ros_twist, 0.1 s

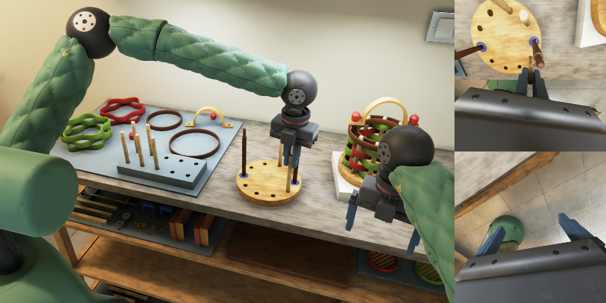R 524 -486 138, 0 0 -100, 0 -100 0, 110. L 677 -223 129, 0 0 -100, 0 -100 0, 11. Camera -93 -517 718, 70 44 -57, 53 -85 -1

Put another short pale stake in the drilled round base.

right_twist: {linear: {x: 0.000, y: 0.000, z: 0.000}, angular: {x: 0.00, y: 0.00, z: 0.00}}
right_gripper: {position: 0.110}
left_twist: {linear: {x: 0.001, y: -0.001, z: -0.005}, angular: {x: 0.00, y: 0.00, z: 0.00}}
left_gripper: {position: 0.028}
